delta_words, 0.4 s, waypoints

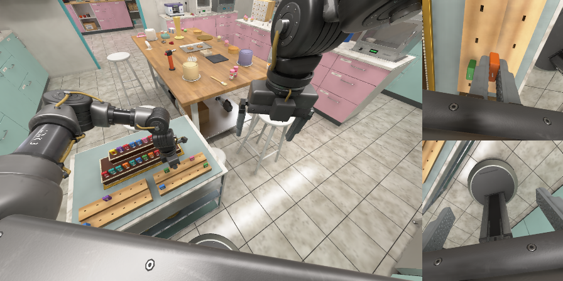R 129 252 236, 0 100 0, 99 0 -13, 110. L -185 624 361, 0 100 0, 50 0 -86, 11. Camera 750, 0 77 64, 100 0 0

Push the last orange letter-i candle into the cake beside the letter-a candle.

R left 1 tipaway 0 L left 101 up 16 away 132 tipaway 0 close 11
